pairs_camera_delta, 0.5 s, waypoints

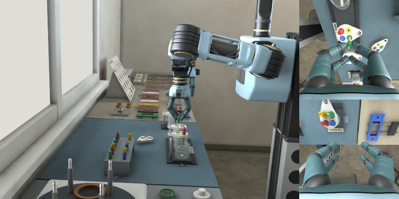R 196 -37 1753, -3 98 22, 2 -22 98, 55, tips 18 -35 131, 19 35 131, -19 36 131, -19 -35 131. L 122 69 1412, -1 98 22, -99 -5 16, 7, tips 19 11 131, 19 -12 131, -19 -7 129, -19 6 129. Base. Camera 1313, 3 -98 -22

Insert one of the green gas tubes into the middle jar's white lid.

R: position x=+0 y=+0 z=+0 grip=+1 index index_x=+0 index_y=+0 index_z=+0 middle middle_x=+0 middle_y=+0 middle_z=+0 ring ring_x=+0 ring_y=+0 ring_z=+0 | L: position x=-1 y=+39 z=+10 rotation rx=-0.1 ry=+0.0 rz=+0.0 grip=-7 thumb thumb_x=+0 thumb_y=-4 thumb_z=-1 index index_x=+0 index_y=+8 index_z=-3 middle middle_x=+0 middle_y=+2 middle_z=-1 ring ring_x=+0 ring_y=-2 ring_z=-1 | base forward=+0 left=+0 turn_left=+0.0
